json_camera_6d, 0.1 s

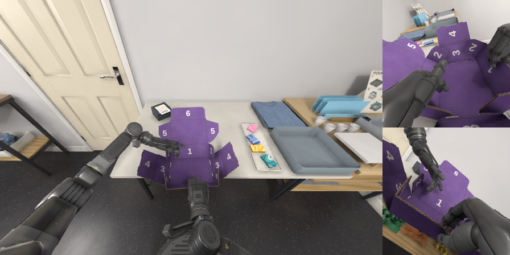R 6 260 566, -4 25 97, -5 -97 25, 3, tips 15 37 125, 23 57 125, 6 52 125, -10 40 66, -22 39 60. L -115 162 658, 26 90 36, -93 33 -15, 0, tips 56 -104 74, 21 -84 125, 4 -93 125, -18 -143 99, -40 -120 88. Base. Head 0 41. Camera 1408, 0 -73 -68
{"right": {"position": [0.006, 0.260, 0.566], "rotation": [-0.998, 0.043, -0.050, -0.054, -0.968, 0.245], "gripper": 0.003, "thumb": [0.015, 0.037, 0.125], "index": [0.023, 0.057, 0.125], "middle": [0.006, 0.052, 0.125], "ring": [-0.010, 0.040, 0.066], "little": [-0.022, 0.039, 0.060]}, "left": {"position": [-0.115, 0.162, 0.658], "rotation": [0.252, 0.299, -0.920, -0.933, 0.328, -0.149], "gripper": 0.000, "thumb": [0.056, -0.104, 0.074], "index": [0.021, -0.084, 0.125], "middle": [0.004, -0.093, 0.125], "ring": [-0.018, -0.143, 0.099], "little": [-0.040, -0.120, 0.088]}, "base": [0.000, 0.000, 0.000], "head": [0.001, 0.721]}

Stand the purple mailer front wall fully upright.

{"right": {"position": [0.006, 0.257, 0.569], "rotation": [-0.998, 0.040, -0.044, -0.054, -0.932, 0.358], "gripper": 0.000, "thumb": [0.015, 0.036, 0.124], "index": [0.023, 0.052, 0.125], "middle": [0.006, 0.051, 0.125], "ring": [-0.010, 0.040, 0.066], "little": [-0.021, 0.039, 0.060]}, "left": {"position": [-0.116, 0.170, 0.665], "rotation": [0.252, 0.299, -0.920, -0.933, 0.329, -0.149], "gripper": 0.000, "thumb": [0.056, -0.104, 0.075], "index": [0.021, -0.084, 0.125], "middle": [0.004, -0.094, 0.125], "ring": [-0.017, -0.143, 0.100], "little": [-0.040, -0.121, 0.088]}, "base": [0.000, 0.000, 0.000], "head": [0.001, 0.721]}
